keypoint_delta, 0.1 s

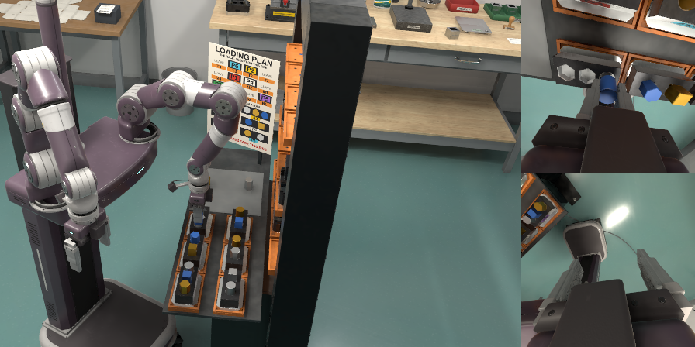R -348 1039 999, 0 100 1, -47 1 -88, 94. L -117 1307 1459, 1 100 0, -5 0 -100, 28. Base. Camera 1399, 4 60 80, 100 -7 0

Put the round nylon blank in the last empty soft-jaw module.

R500500500500500500500500500 L500505500502500529499500472 B500500500
